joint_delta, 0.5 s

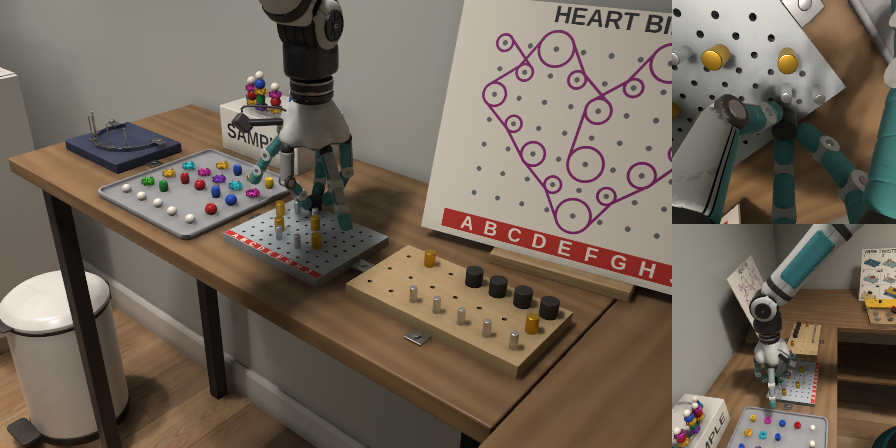R joints -9 62 73 0 45 15, 696 105 842, 0 0 -100, 100 -9 0, 17, tips 0 -16 147, 102 -33 138, 10 14 146, -10 14 147, -106 -34 135. Torso joints 756. Base. Camera 53 -538 1280, 64 60 -47, 68 -73 -1

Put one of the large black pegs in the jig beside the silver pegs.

R500507497500496500498i500499499m500500500r500500500l500500500 B500500500
